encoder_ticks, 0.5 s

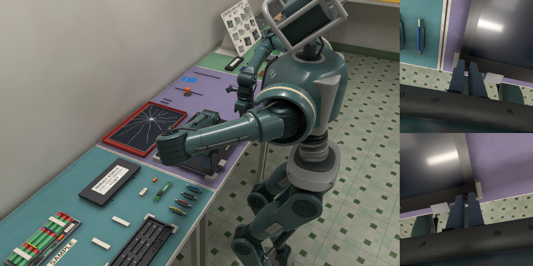R joints 78 54 -108 138 -116 78 -88, 270 -183 71, 0 -1 -100, -8 -100 1, 9. L joints 84 43 -112 130 69 -74 87, 301 142 69, 0 0 -100, -8 -100 0, 9. Torso joints 409. Base. Camera -59 1031 937, 33 -73 -60, -92 -40 -1
2935,2667,815,3617,725,2930,1050,9,3003,2540,775,3530,2833,1211,3032,9,409,0,0,2048

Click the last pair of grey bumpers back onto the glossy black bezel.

2934,2668,815,3618,724,2929,1049,0,2997,2528,778,3536,2830,1207,3051,0,409,0,0,2048
